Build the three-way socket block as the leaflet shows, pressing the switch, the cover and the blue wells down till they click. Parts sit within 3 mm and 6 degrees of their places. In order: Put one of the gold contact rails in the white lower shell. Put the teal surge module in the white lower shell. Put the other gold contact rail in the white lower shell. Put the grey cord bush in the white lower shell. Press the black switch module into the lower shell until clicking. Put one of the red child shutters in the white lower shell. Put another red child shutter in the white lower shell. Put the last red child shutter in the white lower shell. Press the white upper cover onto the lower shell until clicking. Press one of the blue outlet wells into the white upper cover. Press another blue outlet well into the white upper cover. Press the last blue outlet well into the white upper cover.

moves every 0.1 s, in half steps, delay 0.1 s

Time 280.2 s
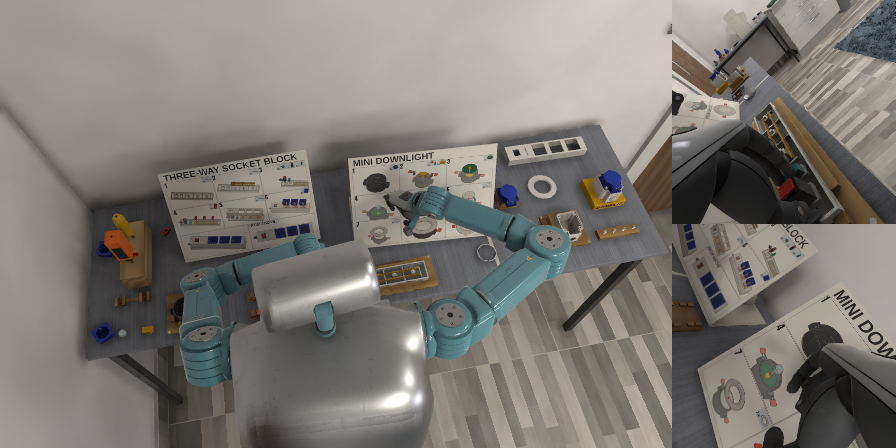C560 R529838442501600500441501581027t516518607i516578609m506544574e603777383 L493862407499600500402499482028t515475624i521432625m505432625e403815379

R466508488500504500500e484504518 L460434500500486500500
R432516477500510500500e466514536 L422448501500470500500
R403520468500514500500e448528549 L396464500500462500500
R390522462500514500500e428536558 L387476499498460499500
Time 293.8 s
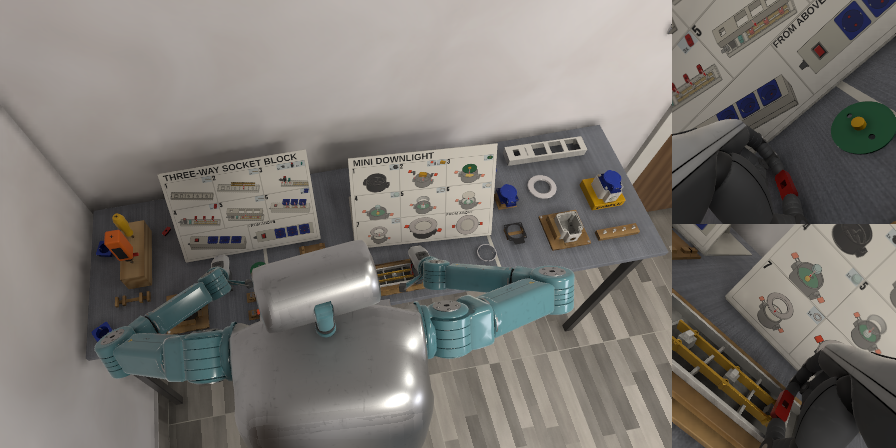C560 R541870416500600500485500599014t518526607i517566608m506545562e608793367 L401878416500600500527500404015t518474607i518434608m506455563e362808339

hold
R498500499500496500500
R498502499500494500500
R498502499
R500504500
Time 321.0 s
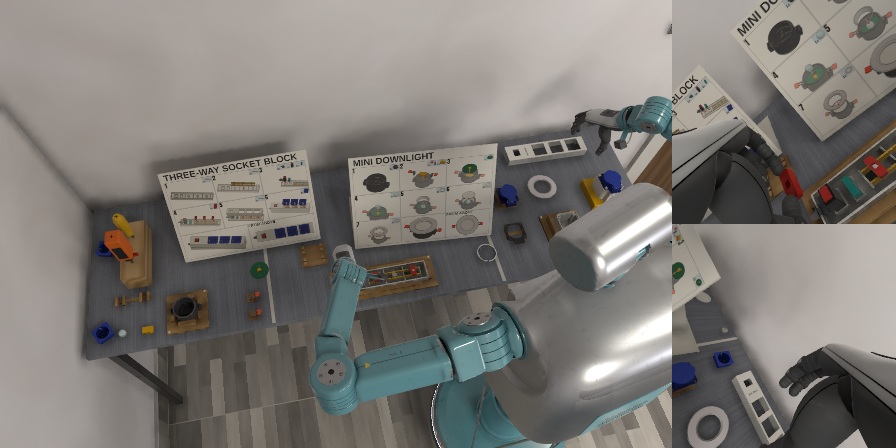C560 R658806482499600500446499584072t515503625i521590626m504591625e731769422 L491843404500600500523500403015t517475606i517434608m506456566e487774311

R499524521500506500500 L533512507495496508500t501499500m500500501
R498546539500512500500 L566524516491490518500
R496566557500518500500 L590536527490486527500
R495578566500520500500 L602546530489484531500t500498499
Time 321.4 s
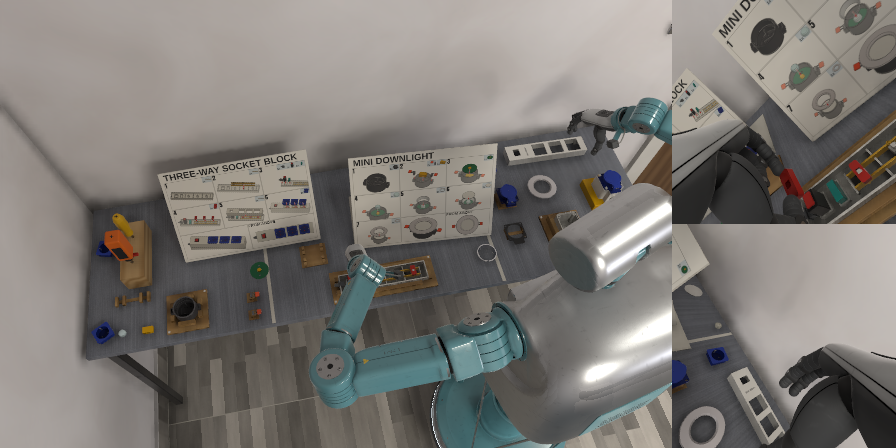C560 R658813488499600500452500588072t515503625i521590626m504591625e730770424 L500846406491599495527498404015t518475607i517434608m506456567e487779316

R496582569500522500500 L603556529488482533500i501504498m500500499
R498582570500522500500 L594564525488482533500t500497498m500500498
R496584569503522499500 L571566520492484531500i501505498m500500497e562592592
R497584567503522499500 L545564512494488524500t500496498e553562565
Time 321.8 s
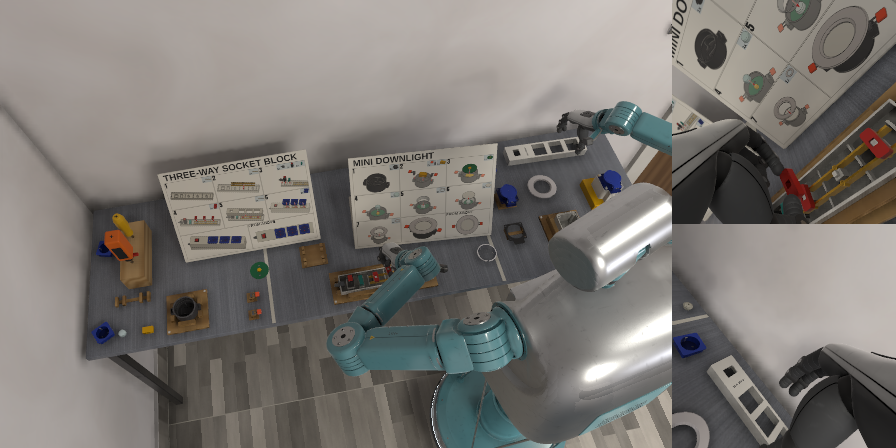C560 R657831503500600499466501594072t515503625i521590626m504591625e722777431 L521859411470594485540498408015t518474607i518434608m506456566e495804338

R496586564501522498500 L520540506496494514500i501506498m500499498
R497584560500522500500 L506516502
R496576547502518501500e448532521 Lt500497498i501505498
R498564532503514499500e460524514 Lt499499499i500503499
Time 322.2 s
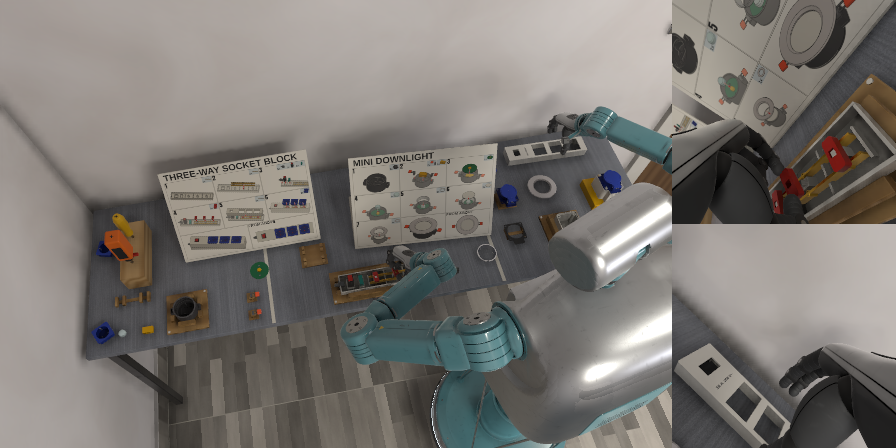C560 R656849516500600499482501598072t515503625i521590626m504591625e710786438 L524866412462591482544500410015t518474607i518434608m506455563e502813347

R501536517503508499500 Lm500500501
R501512506 Lm500501502
R499500502 Lt500499499m500501503
hold
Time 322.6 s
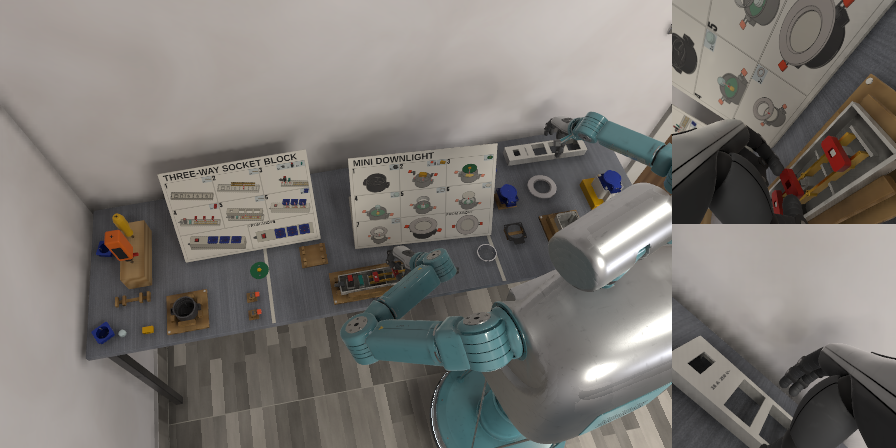C560 R656855519500600500486500599072t515503625i521590626m504591625e705789440 L524866412462591482544500410015t517475607i517434608m506456565e502813347

R500500500 L500500500500502500500
L498500499497506493500
L497498501495512490500
L498498503494516487500
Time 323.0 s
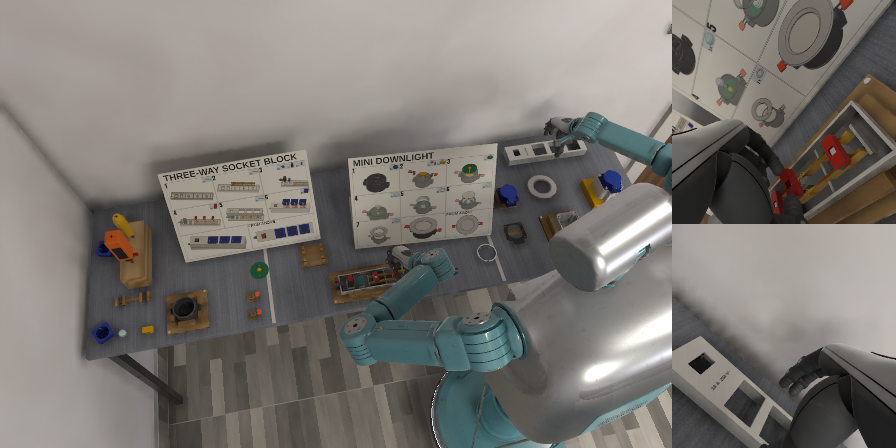C560 R656855519500600500486500599072t515503625i521590626m504591625e704789440 L524866412464592481541497409015t517475607i517434608m506456566e502812346

L497500505494516484500
L495500504494516484500
L496500502495516485500
L499504502497510491500
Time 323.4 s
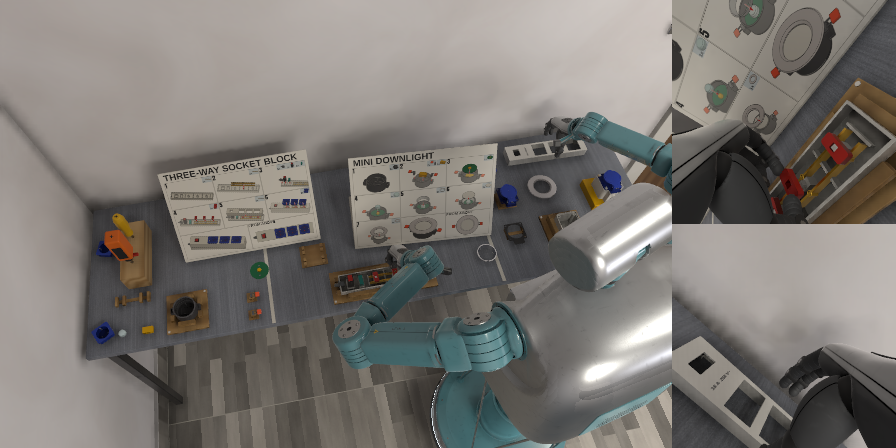C560 R656855519500600500486500599072t515503625i521590626m504591625e704789440 L524866413472594481529489405015t517475607i517434608m506456566e498808343

L500508500
hold
hold
L500502500
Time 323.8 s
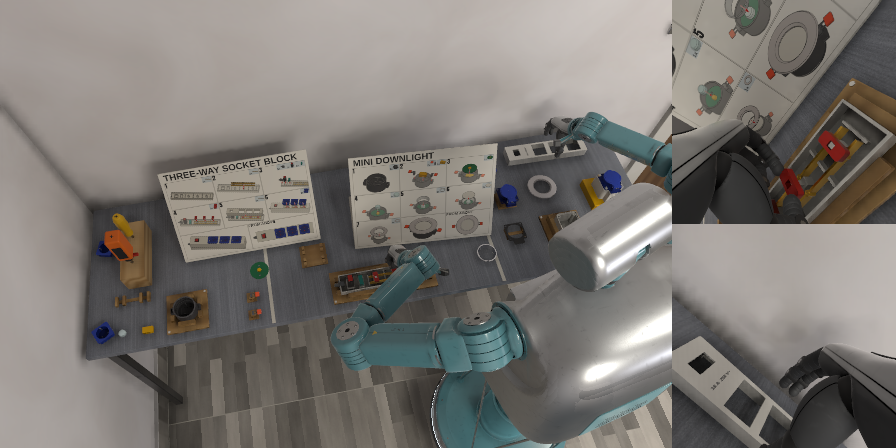C560 R656855519500600500486500599072t515503625i521590626m504591625e704789440 L524867413474595481526487404015t517475607i517434608m506456566e497807342

hold
hold
L500502500
L500504500
L500508500
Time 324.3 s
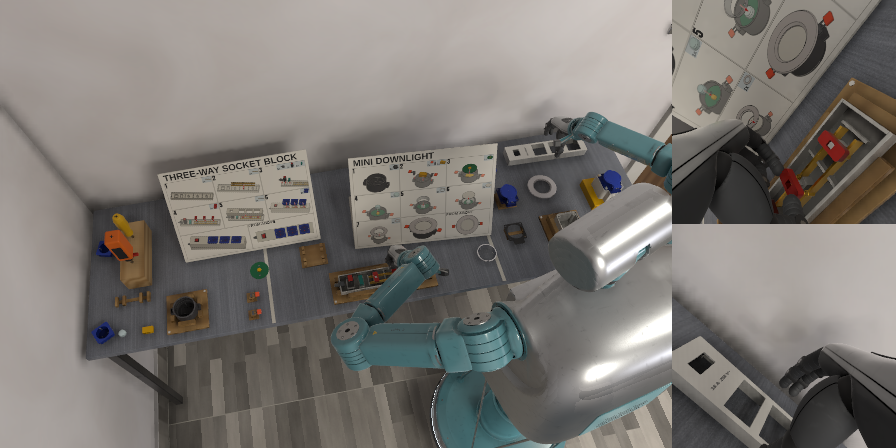C560 R656855519500600500486500599072t515503625i521590626m504591625e704789440 L524867413474595481526488404015t517475607i517434608m506456566e497807342

L500510500
L500510500
L500508500
hold
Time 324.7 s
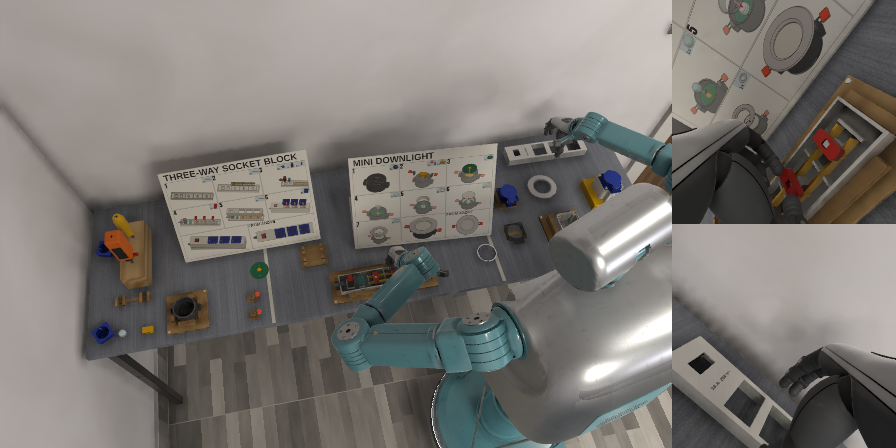C560 R656855519500600500486500599072t515503625i521590626m504591625e704789440 L524869413474595481526487404015t517475607i517434608m506456566e498808342

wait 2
Li500501499
Lt499500500i500501500
Lt500501500i500499500
Lt500502500i500498500
